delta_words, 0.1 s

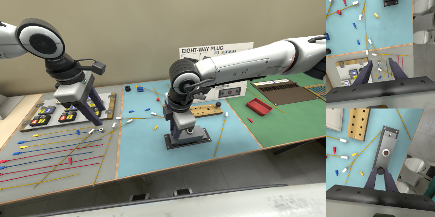R 47 400 211, 0 100 0, 30 0 -95, 25. L -244 336 251, 0 100 0, 17 0 -98, 61. Base. Head -6 50. Camera 483, 0 76 65, 100 0 0

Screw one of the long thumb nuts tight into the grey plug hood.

R ccw 3 open 11 L right 0 E500500
